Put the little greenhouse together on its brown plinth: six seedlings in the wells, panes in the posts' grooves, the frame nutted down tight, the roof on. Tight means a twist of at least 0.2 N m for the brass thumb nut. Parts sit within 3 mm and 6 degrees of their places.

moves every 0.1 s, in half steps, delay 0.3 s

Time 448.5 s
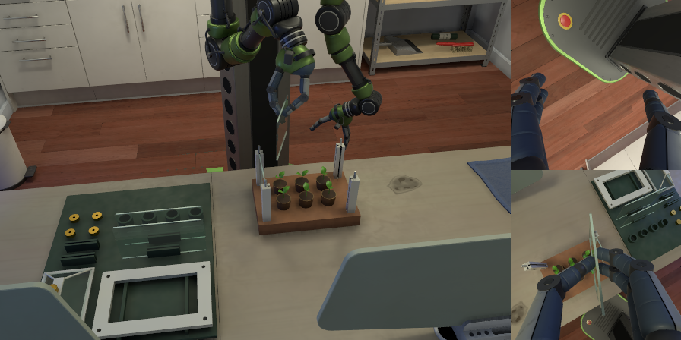C539 R517644485476583450404487523000t500493645i512507646m488507646e475648572 L566770634469594514414466538126t500575645i512426647m488426647e560648636

R624514511501474498500
R605534509500478498500
R572552509
R543554506500492498500
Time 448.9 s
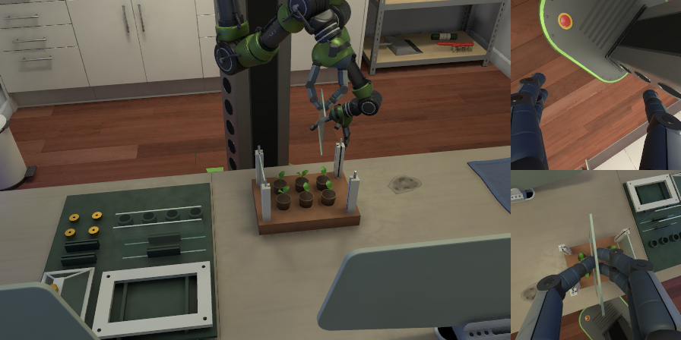C539 R541643486486584447401486505000t500493645i512507646m488507646e484647564 L566770634469594514414466538126t500575645i512426647m488426647e560648636

R517542502
hold
hold
R499500502
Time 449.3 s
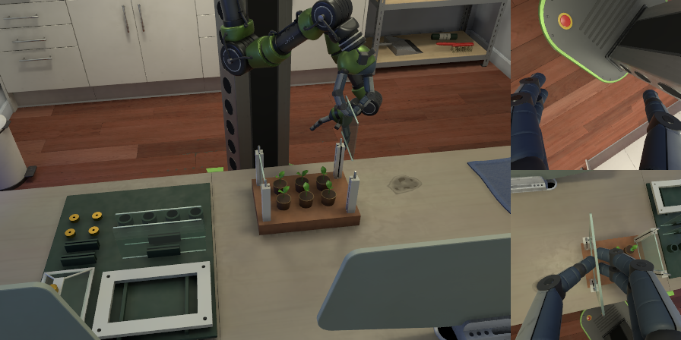C539 R553651487490584446401486498000t500493645i512507646m488507646e485647565 L566770634469594514414466538126t500575645i512426647m488426647e560648636

hold
hold
hold
hold
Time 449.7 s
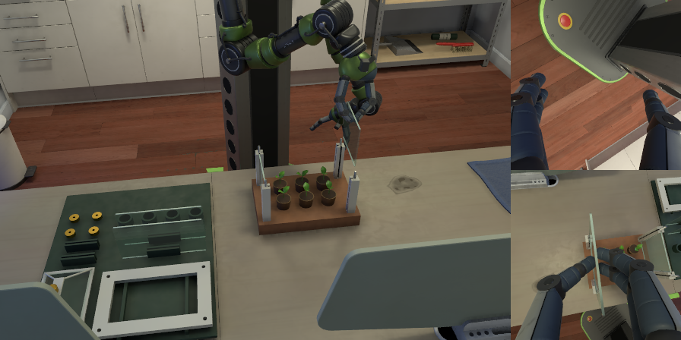C539 R554653487491584446401487497000t500493645i512507646m488507646e485647566 L566770634469594514414466538126t500575645i512426647m488426647e560648636

R496500501
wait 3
R496504501500498500500
R496512501500494500500
R496522499
R496528501
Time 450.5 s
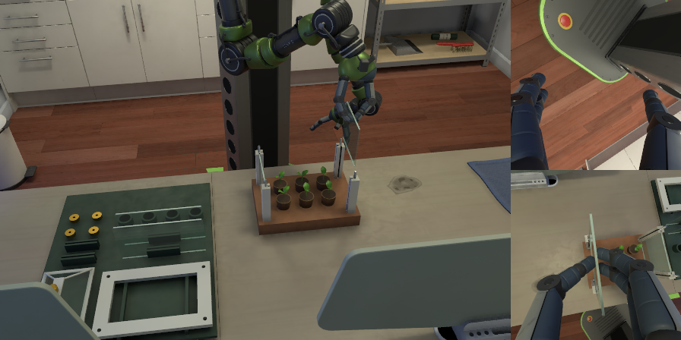C539 R553653487491584446401487497000t500493645i512507646m488507646e484647566 L566770634469594514414466538126t500575645i512426647m488426647e560648636

R498528500
R498522500
R498514500
hold
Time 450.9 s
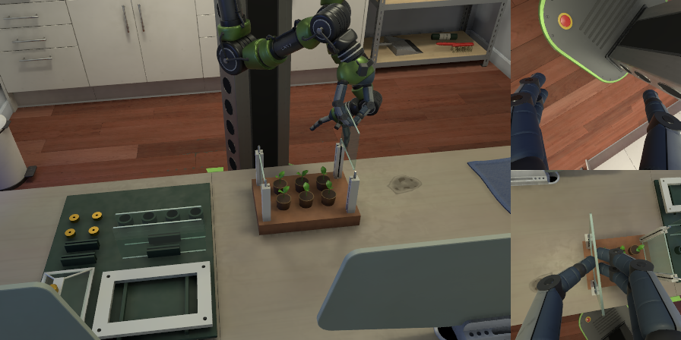C539 R553657487492584446401487495000t500493645i512508646m488507646e482647567 L566770634469594514414466538126t500575645i512426647m488426647e560648636

R499500502
Ri500489495
hold
hold
